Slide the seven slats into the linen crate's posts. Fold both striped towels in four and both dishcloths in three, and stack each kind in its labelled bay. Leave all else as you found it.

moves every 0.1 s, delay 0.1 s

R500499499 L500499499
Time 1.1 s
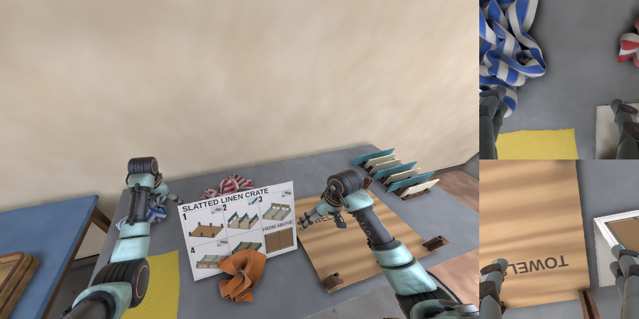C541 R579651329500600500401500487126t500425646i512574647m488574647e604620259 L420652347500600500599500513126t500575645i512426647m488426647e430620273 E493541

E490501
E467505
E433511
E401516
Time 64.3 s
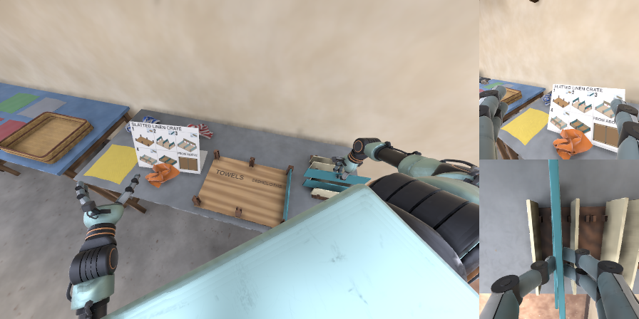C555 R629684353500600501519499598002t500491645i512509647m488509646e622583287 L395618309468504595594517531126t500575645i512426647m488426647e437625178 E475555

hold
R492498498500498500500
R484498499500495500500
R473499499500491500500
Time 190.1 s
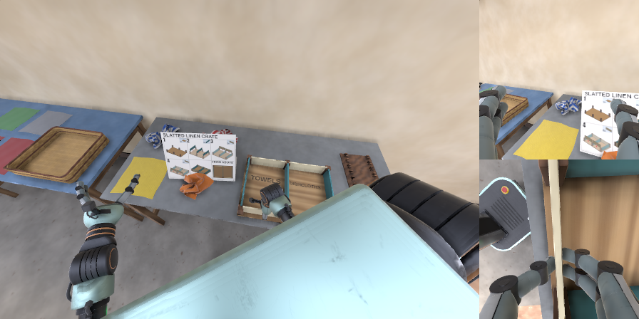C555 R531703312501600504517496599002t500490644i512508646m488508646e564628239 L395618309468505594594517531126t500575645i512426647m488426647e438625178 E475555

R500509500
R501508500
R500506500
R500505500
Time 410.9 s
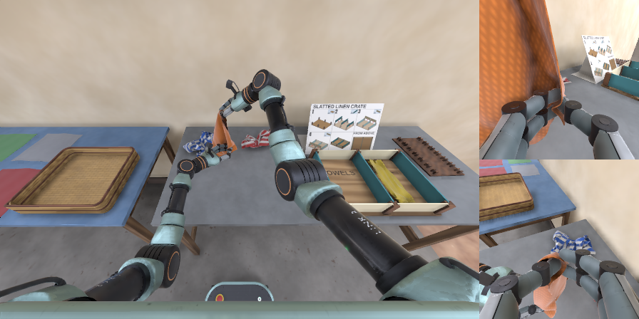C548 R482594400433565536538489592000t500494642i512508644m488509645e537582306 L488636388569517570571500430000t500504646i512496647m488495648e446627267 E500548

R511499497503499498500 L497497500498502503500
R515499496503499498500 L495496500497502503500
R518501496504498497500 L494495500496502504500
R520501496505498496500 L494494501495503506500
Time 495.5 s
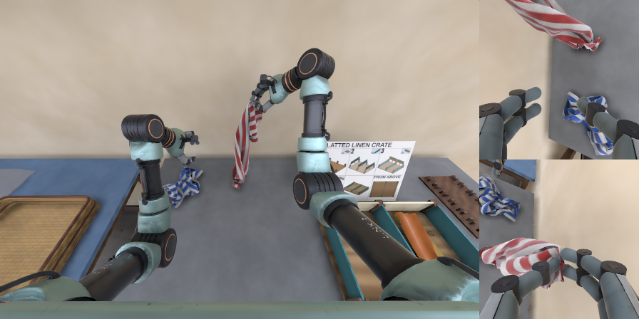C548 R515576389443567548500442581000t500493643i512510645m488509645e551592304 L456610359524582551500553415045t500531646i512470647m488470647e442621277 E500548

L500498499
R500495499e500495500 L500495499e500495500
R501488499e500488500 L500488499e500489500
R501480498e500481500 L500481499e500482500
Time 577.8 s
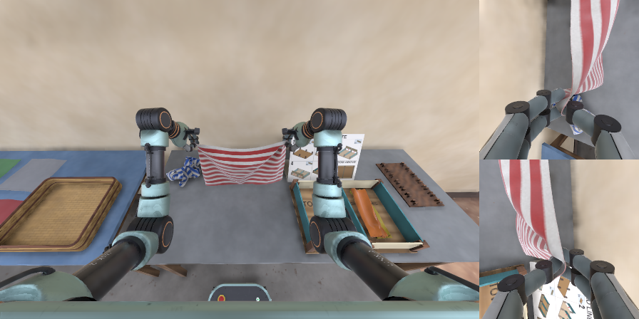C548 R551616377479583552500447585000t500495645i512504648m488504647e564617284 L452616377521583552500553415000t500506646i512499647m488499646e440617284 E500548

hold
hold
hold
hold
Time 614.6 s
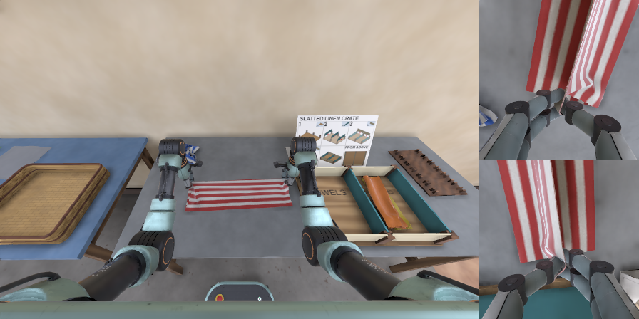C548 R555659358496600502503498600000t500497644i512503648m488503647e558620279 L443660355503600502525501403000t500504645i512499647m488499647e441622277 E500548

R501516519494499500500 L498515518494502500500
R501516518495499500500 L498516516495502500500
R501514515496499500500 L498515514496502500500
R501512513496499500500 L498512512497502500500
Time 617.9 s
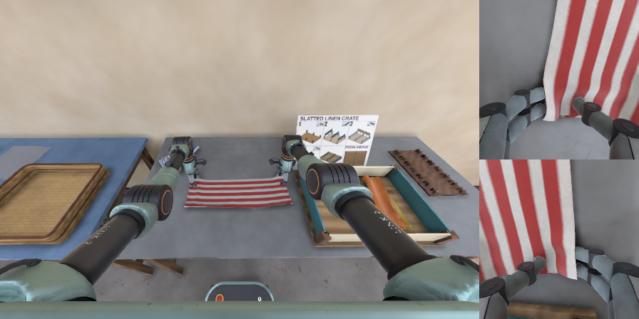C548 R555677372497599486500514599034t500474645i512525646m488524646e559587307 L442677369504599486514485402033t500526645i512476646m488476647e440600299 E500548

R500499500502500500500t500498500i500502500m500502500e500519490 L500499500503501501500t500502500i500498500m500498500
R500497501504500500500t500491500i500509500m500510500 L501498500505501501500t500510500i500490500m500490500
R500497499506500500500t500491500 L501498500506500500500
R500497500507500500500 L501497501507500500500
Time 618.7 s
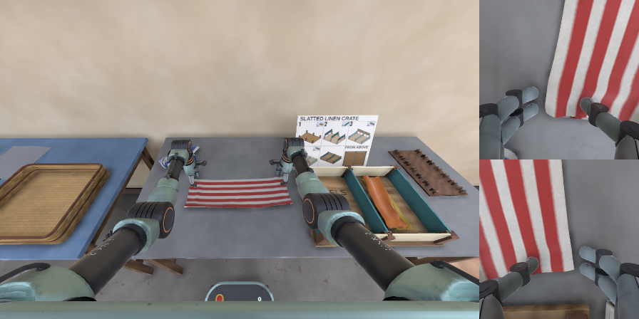C548 R555676374497600500500500600052t500465645i512534646m488534646e559605296 L442676370503600500514500401053t500535645i512466646m488466647e440610291 E500548

R500493502505500500500 L500493502505500500500
R500491502505500500500 L500490502505500500500
R500486501505500500500 L500486501505500500500
R500482500505500500500 L500482500505500500500
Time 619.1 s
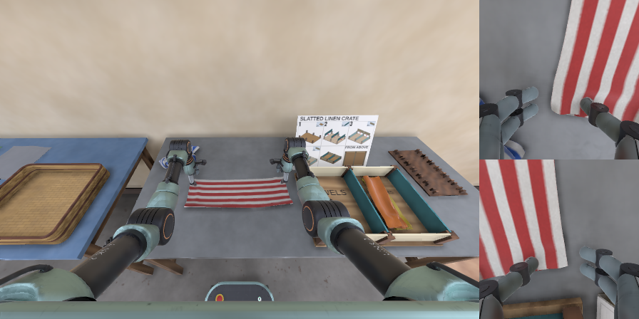C548 R555673375497600506500494600052t500465645i512534646m488534646e559609292 L442674372503600506514506401053t500535645i512466646m488466647e440613288 E500548

R500476499505500500500 L500477499505500500500
R500474498504500500500 L500475499504500500500
R500483498 L500483498502500500500
R500493499501500500500 L500493499501500500500
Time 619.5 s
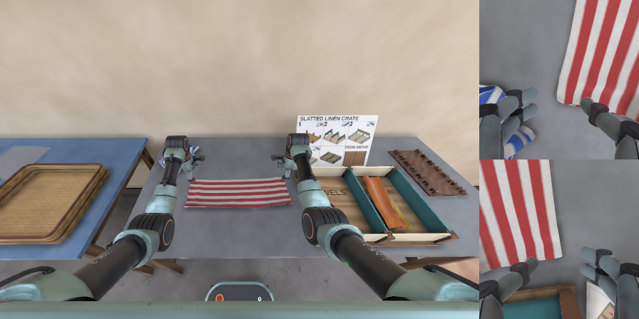C548 R555663376496599514500486599052t500465645i512534646m488534646e558613289 L442664372503599514514513402053t500535645i512466646m488466647e440616285 E500548

hold
hold
L500499499
hold
R500499499500499500500t500502500i500499500m500498500 L500498499
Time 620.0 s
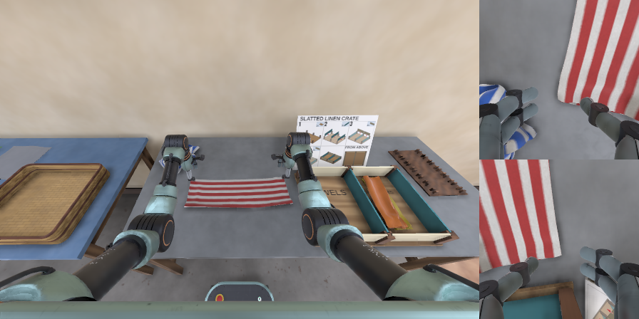C548 R555663376496599514500486599052t500465645i512534646m488534646e558613288 L442663372503599514514514402053t500535645i512466646m488466647e440616285 E500548

R499499499500497500500t500507499i500495500m500494500 L500497498501500499500
R498499499500494500500t500503500i500498500m500498500 L501494497502501499500
R497498498500491500500t500499500 L501491495502501499500
R496497496500488499500i500501500 L501488495503501499500
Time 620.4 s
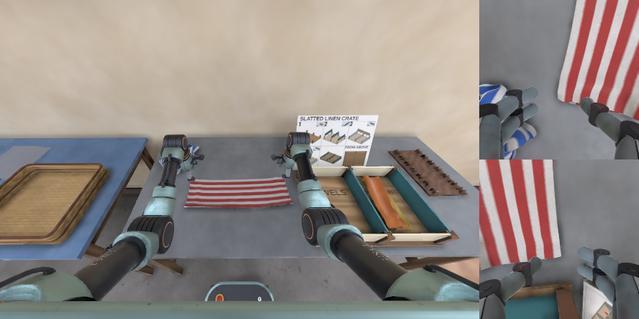C548 R555663375496599514494486599045t500469645i512531646m488531646e558613288 L442661371504599516513515402053t500535645i512466646m488466647e440617284 E500548

R496497496500485499500 L501486494503502499500
R495498496500484499500 L502485493503502498500
R495498495499483499500 L502485493504502498500
R495497495499483499500 L502485493504502498500
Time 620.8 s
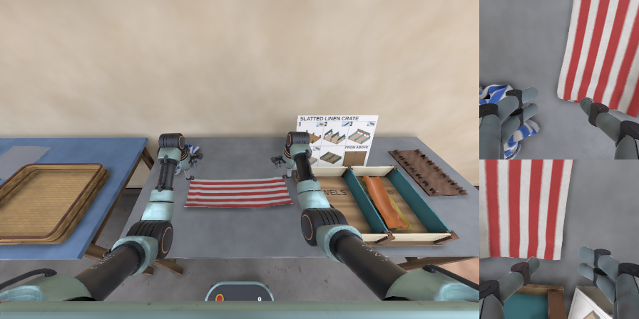C548 R553662374495599513475486596048t500467645i512532646m488532646e558613288 L443656370506598520511519402053t500535645i512466646m488466647e440619281 E500548

R495497496500483499500 L502485493504502498500
R495497496500483499500 L502485493504502499500
R495498495499483499500 L502485494504502499500
R495497496499484499500 L502485494503502498500
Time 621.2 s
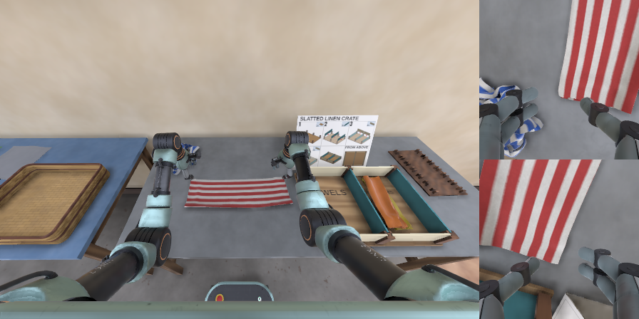C548 R551661373493599510450488585048t500467645i512532646m488532646e557614288 L444649367509596526509525404053t500535645i512466646m488466647e439621278 E500548

R495497496500483499500 L502485493503502498500
R495497496500483499500 L502485493504502498500
R495497495500484499500 L502485493504502498500
R495497496500484499500 L502485493503502498500
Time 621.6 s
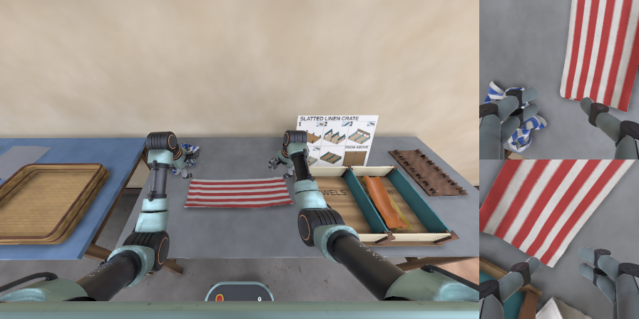C548 R549660371492599508430489570048t500467645i512532646m488532646e556613288 L445643365513594531507530405053t500535645i512466646m488466647e437623275 E500548

R495498496499484499500 L502485494503502498500
R495497496499483499500 L502484494504502499500
R495497496500483499500 L502485493504502499500
R495497496500483499500 L502485493504503498500
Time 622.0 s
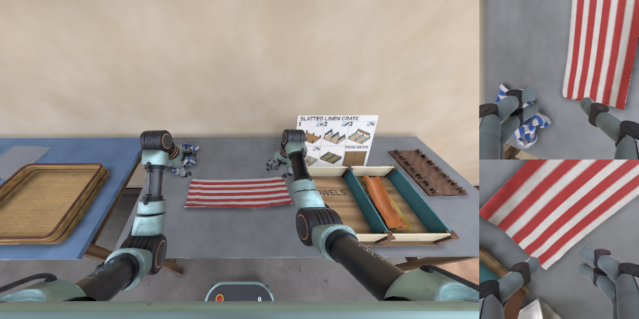C548 R547659370492600505415491551048t500467645i512532646m488532646e554613288 L446637362516592536505535407053t500535645i512466646m488466647e436623273 E500548

R495498495499484499500 L502485493504502498500
R495497495499484499500 L502485493504502498500
R495497496500483499500 L502485493503502498500
R495497496500484499500 L502485494503502498500
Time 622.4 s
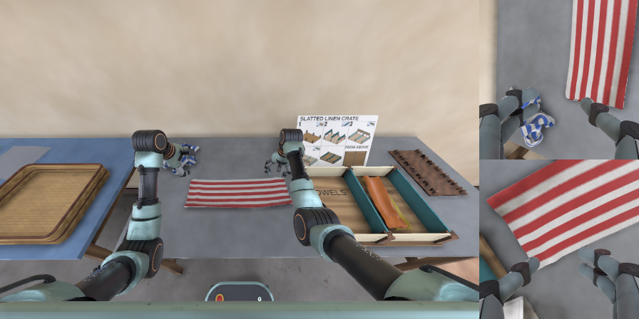C548 R544658368493600502405492529048t500467645i512532646m488532646e553613288 L447631360520589540502541409053t500535645i512466646m488466647e434624272 E500548

R494497496500484499500 L502484494504502498500
R495497496500485499500 L501486493504502499500
R496498496500487499500 L501488494503502499500
R497498497500489499500 L501491495502501499500
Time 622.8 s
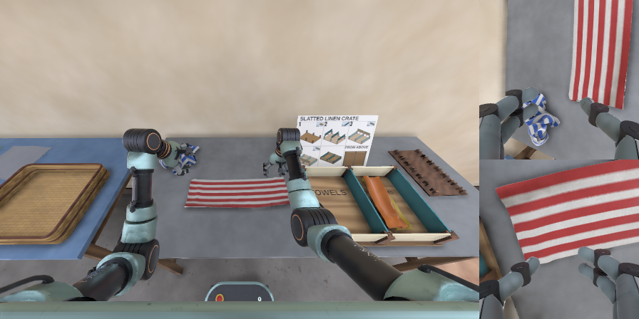C548 R542657367494600501400494507048t500467645i512532646m488532646e551613288 L447625358523587544501545411053t500535645i512466646m488466647e431625271 E500548

R498498498500492499500 L502493497502501499500
R499498499500496500500 L501496498
hold
R500500499500499500500
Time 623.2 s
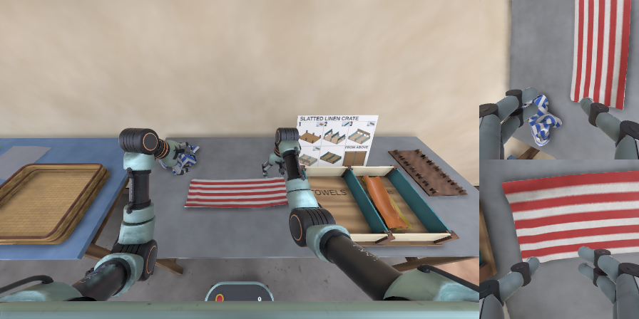C548 R541657366494600500400494497048t500467645i512532646m488532646e549613288 L448622357524586546500547412053t500535645i512466646m488466647e430625270 E500548

hold
hold
B499504500
B496514500
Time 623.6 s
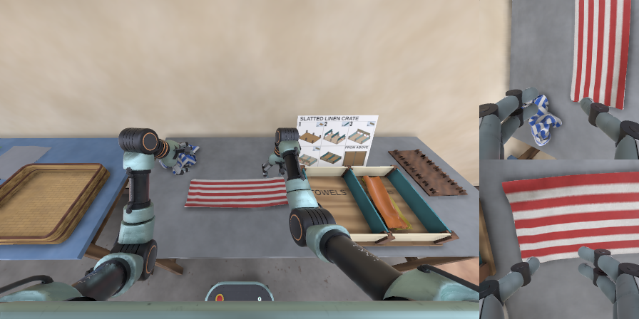C548 R541657366495600500400495496048t500467645i512532646m488532646e549613288 L448622357524586546500547412053t500535645i512466646m488466647e430624270 E500548

B493528500
B489542500
B486551500
R497498498 B484558499
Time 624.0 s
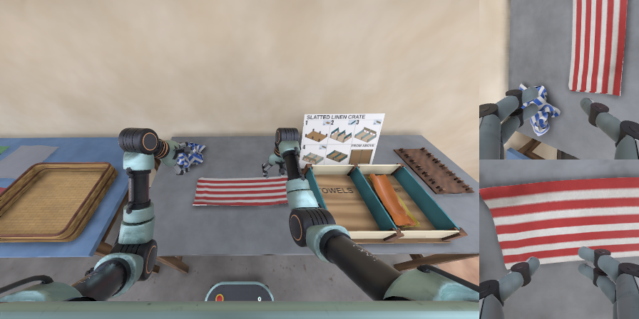C548 R541657366494600500400494496048t500467645i512532646m488532646e551613288 L447622357524586546500547412053t500535645i512466646m488466647e432624271 E500548

B485557499
B486554500
B488545500
B491534500
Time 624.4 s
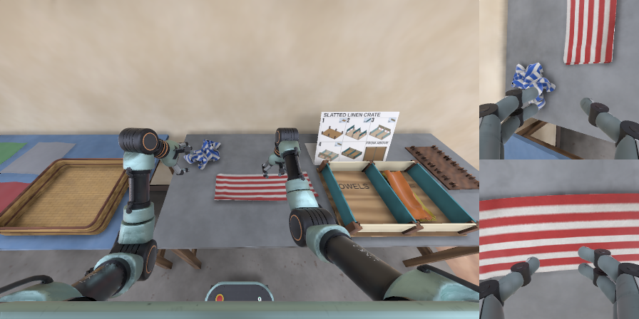C548 R542657366495600500400495496048t500467645i512532646m488532646e550613288 L448622357524585546500547412053t500535645i512466646m488466647e431625271 E500548

B495520500
hold
hold
hold
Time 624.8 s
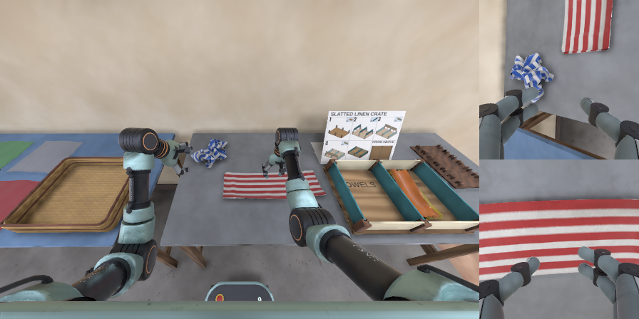C548 R542657366495600500400495496048t500467645i512532646m488532646e550613288 L448622357524585546500547412053t500535645i512466646m488466647e431624271 E500548

hold
hold
hold
hold
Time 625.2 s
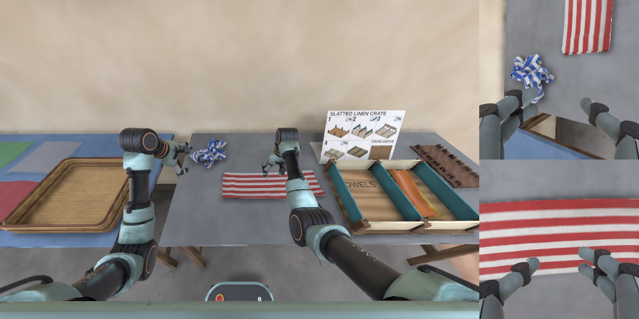C548 R542657366495600500400495496048t500467645i512532646m488532646e550613288 L448622357524586546500547412053t500535645i512466646m488466647e430624271 E500548

hold
R500503499
R500507499
R500514498500500499500
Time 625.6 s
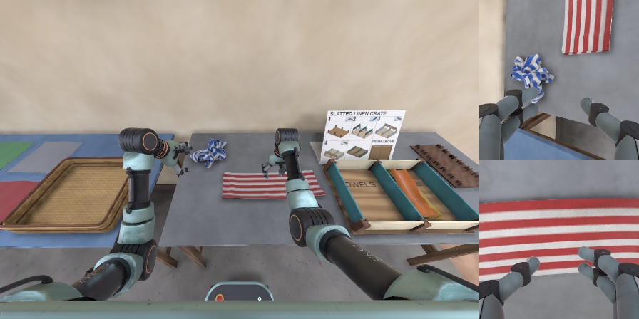C548 R541658366495600500400495496048t500467645i512532646m488532646e549613288 L448622357524586546500547412053t500535645i512466646m488466647e430624270 E500548

R501518498
R500520498500500499500
R501520498500501498500
R500519499
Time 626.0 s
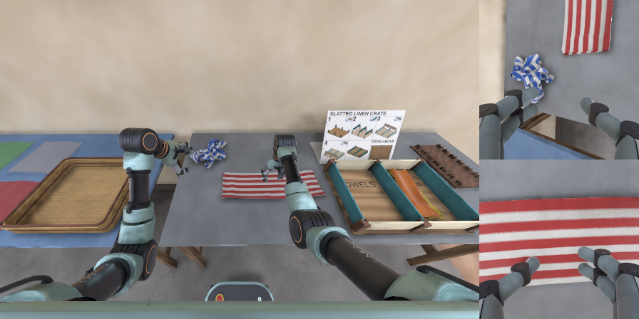C548 R541666366496600500400496496048t500467645i512532646m488532646e549614287 L448622357524586546500547412053t500535645i512466646m488466647e430624270 E500548

R500520499
R501520499500500499500
R501519499
R500514499
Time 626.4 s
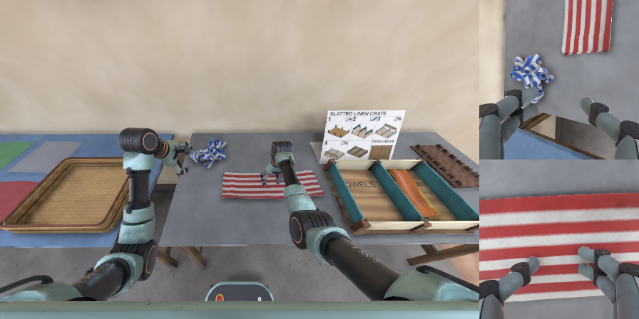C548 R542675366498600499400498497048t500467645i512532646m488532646e549614287 L448622357524586546500547412053t500535645i512466646m488466647e430624270 E500548

R500510499501500500500
R500505499
hold
hold
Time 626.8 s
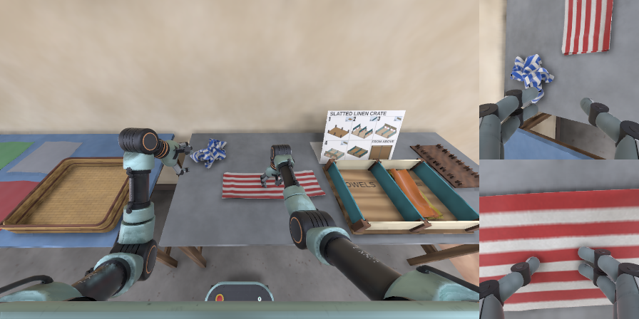C548 R542678366498600500400498497048t500467645i512532646m488532646e550614287 L448622357524586546500547412053t500535645i512466646m488466647e430625271 E500548

hold
Rt500500501
Rt500508500i500492500m500492500
R500501499t500512500i500488500m500488500
Rt500512500i500489500m500488500
Rt500511497i500492498m500492498
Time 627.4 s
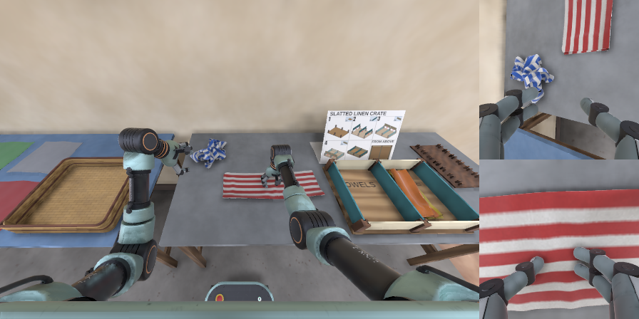C548 R542678366499600500400499497033t500474645i512524647m488524647e550614287 L448622357524586546500547412053t500535645i512466646m488466647e430625271 E500548

Rt500522491i500483494m500483494
Rt500527487i500478492m500479492
R500501499500500501500t500519492i500484495m500484495
Rt500507499i500492499m500493499
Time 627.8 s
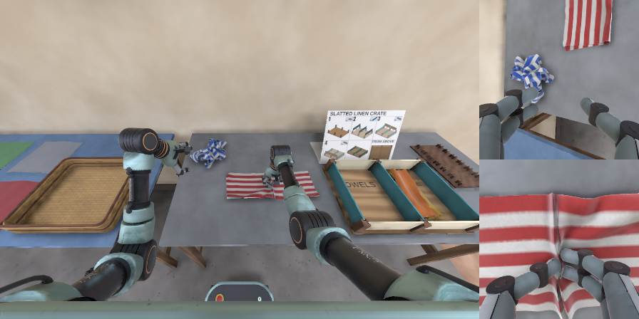C548 R542679366498600500400498497000t500495638i512509642m488509642e549614286 L448622357524586546500547412053t500535645i512466646m488466647e430624270 E500548

Rt500501502i500498501m500497501
Rt500499502i500499501m500499501
Rt500498503i500500501m500500501
R500500499500500501500t500497503i500500501
Rt500496502i500501501m500501501
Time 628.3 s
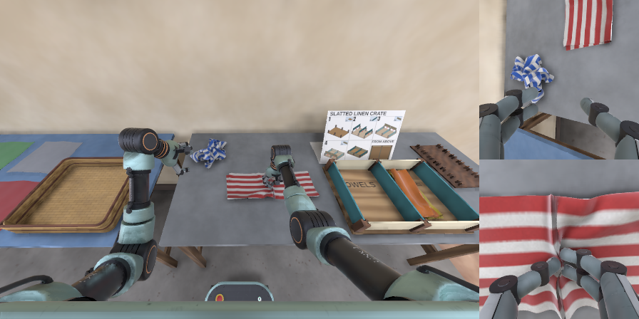C548 R542679366497600500400497497000t500493642i512510645m488510645e550614287 L448622357524586546500547412053t500535645i512466646m488466647e430624270 E500548

R501501499t500497502
Ri500501501m500501501
Rt500497502
Rm500501501
hold
Rt500498501
Rt500506498i500494498m500494498
Rt500516492i500487494m500487494
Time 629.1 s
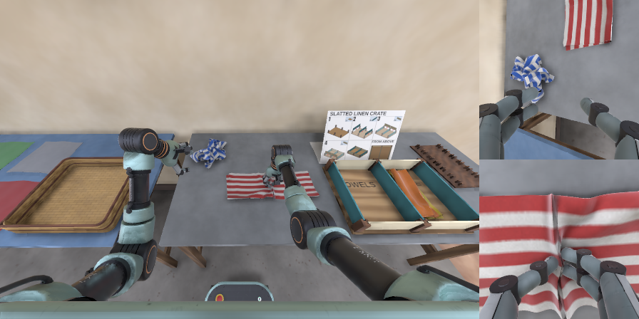C548 R542678366497600500400497497003t500491644i512510646m488510646e550614287 L448622357524586546500547412053t500535645i512466646m488466647e430624271 E500548

Rt500524485i500479490m500480490
Rt500523485i500480490m500480490
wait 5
R500498499
R500495499
R500491499
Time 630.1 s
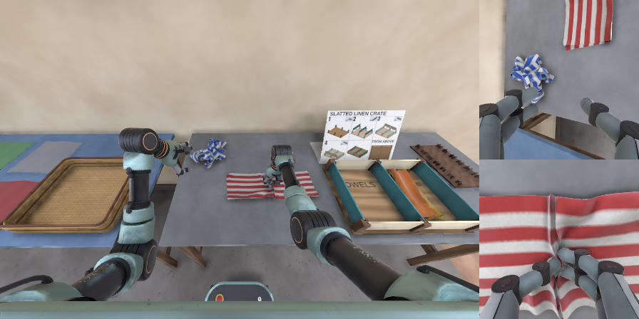C548 R542678366497600500400497497000t500494643i512507645m488507645e550614287 L448622357524586546500547412053t500535645i512466646m488466647e430624270 E500548

R500486499
R500483499
R500481500m500482491
R500480500
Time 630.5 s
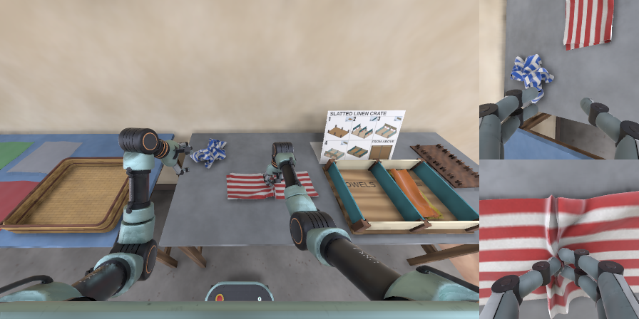C548 R542674365497600500400497497000t500494643i512507645m488507645e550614286 L448622357524586546500547412053t500535645i512466646m488466647e430624270 E500548

R500480500
R500480499
R500480499
R500479499
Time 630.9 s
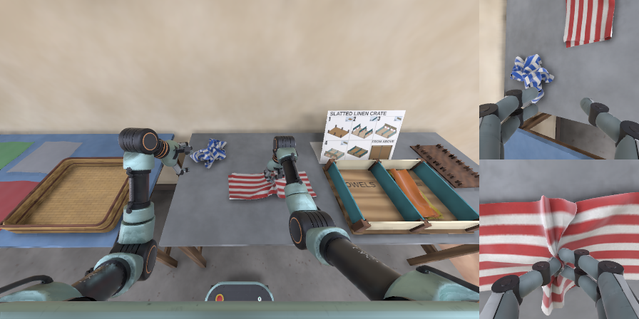C548 R542666366497600500400497497000t500494643i512507645m488507645e549614286 L448622357524586546500547412053t500535645i512466646m488466647e430624270 E500548

R500480499
R500480499
R501481499
R501482499
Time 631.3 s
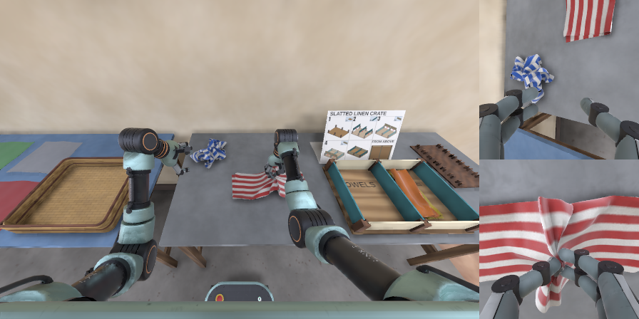C548 R542657366497600500400497497000t500494643i512507645m488507645e549613287 L448622357524586546500547412053t500535645i512466646m488466647e430624270 E500548

R500486499
R500489499
R500492499
hold
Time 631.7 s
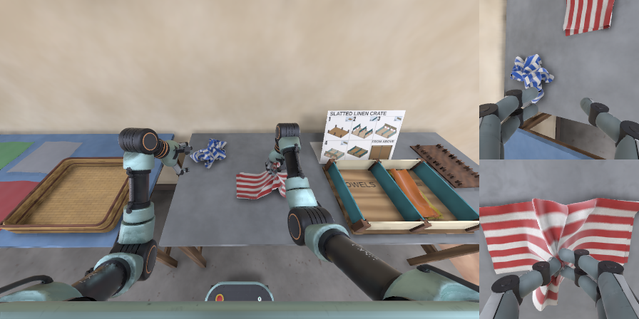C548 R542651366497600500400497497000t500494643i512507645m488507645e548612288 L448622357524586546500547412053t500535645i512466646m488466647e430624270 E500548

hold
hold
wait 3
R500498499 L500498499
R500494499e500495501 L500495499e500495500
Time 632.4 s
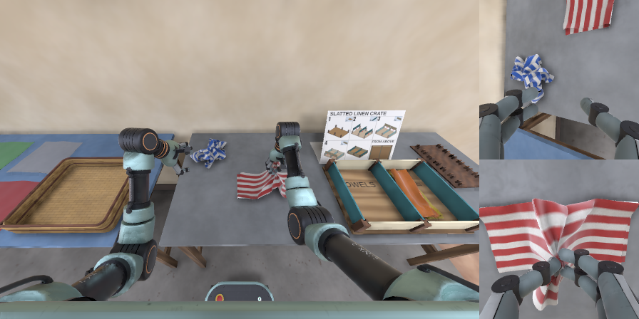C548 R542650366497600500400497497000t500494643i512507645m488507645e548612289 L448622357524586546500547412053t500535645i512466646m488466647e430624270 E500548

R500488500e500488501 L500489499e500489500
R500482499e500482501 L500482499e500483500
R500477499e500479501 L500477498e500479501
R500473499e500478501 L500473499e500477503
